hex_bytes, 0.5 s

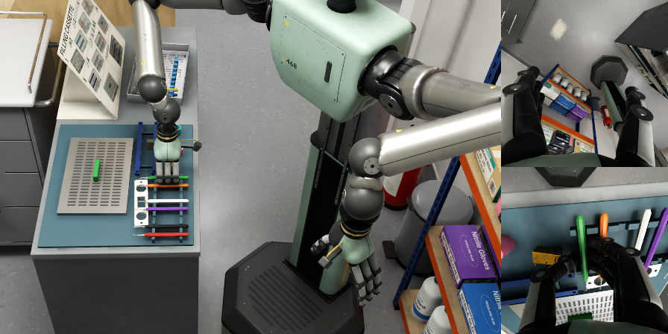R -149 1451 1309, 0 99 -12, 7 -12 -99, 13, tips 0 -17 145, 23 14 146, 0 14 147, -23 14 146. L 264 1136 780, 0 100 0, -68 0 74, 126, tips 0 76 145, 23 -74 147, 0 -74 147, -23 -74 147. Base. Camera 1487, 5 73 68, 100 -6 0

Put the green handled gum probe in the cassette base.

800800800800800800FFF8008417FF8007B88018007AB7FD8007A57FF800800800800800800000800800800800800800800800800800800800800800800
